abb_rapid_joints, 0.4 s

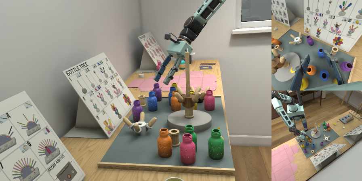R joints 22 50 30 96 38 26 -103, 639 163 154, 30 60 -75, 91 -42 2, 59. Torso joints 414. Base. Camera 58 1218 458, 55 -79 -28, -83 -55 -8
MoveAbsJ [21.8,50.0,29.8,95.8,38.2,26.5,-103.3], vmax, fine, tool0;
g_MoveTo 58.9;
Set_torso [413.6];
Set_base [0.0,0.0,0.0];

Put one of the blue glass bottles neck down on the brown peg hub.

MoveAbsJ [23.4,57.9,32.7,92.4,41.9,21.4,-107.2], vmax, fine, tool0;
